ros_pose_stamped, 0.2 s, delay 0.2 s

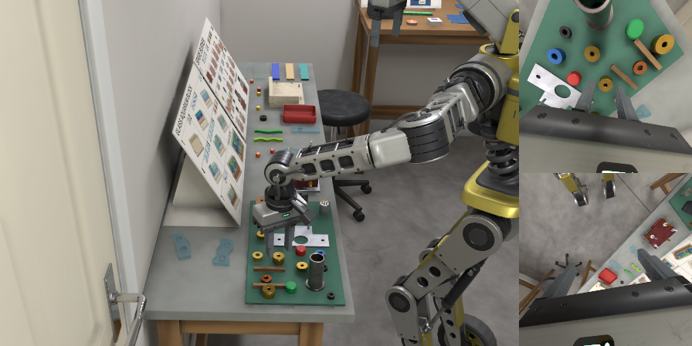R 339 36 363, 0 0 -100, 0 100 0, 110. L 245 630 48, 0 0 -100, 42 91 0, 36. Camera -366 1484 889, 53 -67 -52, -78 -62 1
right_pose: {position: {x: 0.3389, y: 0.0362, z: 0.3629}, orientation: {x: 0.000, y: 1.000, z: 0.001, w: 0.001}}
right_gripper: {position: 0.1100}
left_pose: {position: {x: 0.2446, y: 0.6302, z: 0.0478}, orientation: {x: 0.214, y: 0.977, z: -0.001, w: 0.000}}
left_gripper: {position: 0.0364}

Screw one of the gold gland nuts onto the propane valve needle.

right_pose: {position: {x: 0.3390, y: 0.0363, z: 0.3628}, orientation: {x: 0.000, y: 1.000, z: 0.001, w: 0.000}}
left_pose: {position: {x: 0.2448, y: 0.6299, z: 0.0246}, orientation: {x: 0.214, y: 0.977, z: -0.001, w: 0.000}}
